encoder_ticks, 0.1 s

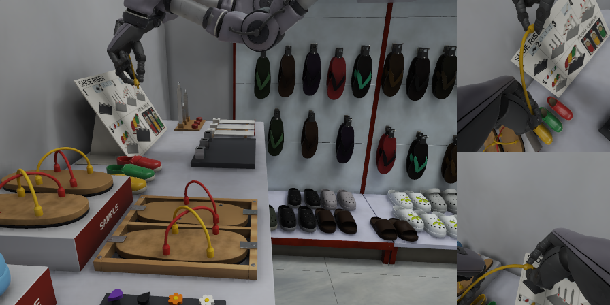R joints 57 -18 46 28 -58 1, 738 67 353, -4 62 -78, 95 27 17, 0, tips 15 35 124, 21 56 126, 5 45 63, -12 43 55, -28 40 51. L joints 44 -12 68 -14 -93 -1, 636 184 277, -30 10 -95, -95 4 30, 0, tips 16 -38 124, 21 -48 123, 5 -58 125, -12 -41 58, -27 -38 53. Torso joints 619. Base. Camera 164 1001 390, 24 -91 -34, -97 -25 0
2700,1846,2570,2363,1382,2055,0,15,35,124,21,56,126,5,45,63,-12,43,55,-28,40,51,2551,1913,2817,1891,990,2037,0,16,-38,124,21,-48,123,5,-58,125,-12,-41,58,-27,-38,53,619,0,0,2048

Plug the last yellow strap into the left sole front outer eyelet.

2701,1846,2570,2364,1382,2056,0,20,51,118,20,40,119,5,45,63,-12,43,55,-28,40,51,2551,1913,2818,1891,990,2037,21,15,-27,125,23,-68,126,5,-68,125,-12,-41,65,-27,-36,58,619,0,0,2048
